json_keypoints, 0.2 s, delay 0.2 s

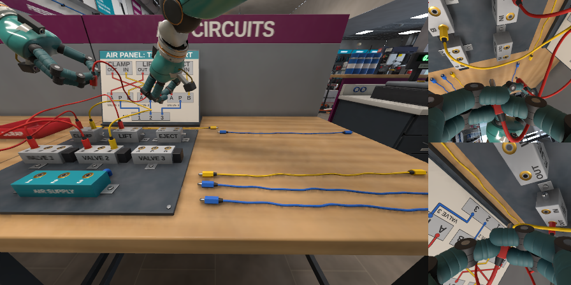R 645 158 996, 55 45 -71, -80 53 -29, 0, tips 0 -8 130, 12 0 128, -12 13 131. L 577 290 1044, 19 -73 -66, 95 -3 30, 0, tips 0 10 130, 12 0 127, -12 -11 132. Base. Head 0 26. Camera 200 0 1059, 90 0 -43, 0 -100 0
{"right": {"points": [579.0, 105.0, 1080.3, 653.1, 153.2, 998.5, 637.1, 163.8, 992.7], "thumb": [0.0, -8.1, 129.8], "index": [11.5, -0.4, 128.4], "middle": [-11.5, 13.3, 131.3]}, "left": {"points": [553.8, 377.4, 1123.4, 586.2, 290.0, 1047.2, 567.1, 290.5, 1041.1], "thumb": [0.0, 10.0, 130.1], "index": [11.5, 0.1, 126.6], "middle": [-11.5, -11.2, 131.6]}, "base": [0.0, 0.0, 0.000], "head": [0.001, 0.449]}

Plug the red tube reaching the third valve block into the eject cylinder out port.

{"right": {"points": [579.0, 111.7, 1022.4, 653.4, 160.3, 941.1, 637.3, 170.8, 935.1], "thumb": [0.0, 1.9, 123.7], "index": [11.5, -5.3, 124.5], "middle": [-11.5, -2.9, 121.3]}, "left": {"thumb": [0.0, 3.0, 126.2], "index": [11.5, -0.9, 127.6], "middle": [-11.5, 2.8, 122.6]}}
